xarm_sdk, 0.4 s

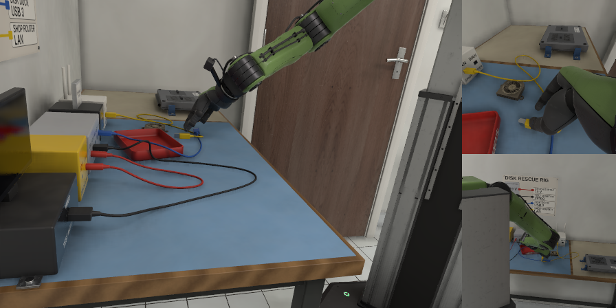R 310 -610 34, 42 -37 -83, -69 -72 -3, 6, tips 15 31 124, 15 61 126, 6 43 74, -10 40 66. Base. Camera 970 -15 268, -78 -53 -33, -58 81 10
arm.set_servo_cartesian([310.2, -609.8, 34.1, -177.8, -33.7, -45.0])
arm.set_gripper_position(56)
arm.move_thumb(15.0, 30.9, 124.2)
arm.move_index(15.3, 61.2, 125.9)
arm.move_middle(6.2, 43.4, 74.3)
arm.move_ring(-9.9, 40.4, 65.7)
base.move(0.0, 0.0, 0.0)

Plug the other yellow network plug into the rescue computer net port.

arm.set_servo_cartesian([310.7, -610.2, 21.5, -176.7, -33.1, -45.3])
arm.set_gripper_position(0)
arm.move_thumb(15.1, 35.3, 123.2)
arm.move_index(15.9, 53.9, 123.9)
arm.move_middle(6.2, 43.5, 72.8)
arm.move_ring(-9.9, 40.4, 65.8)
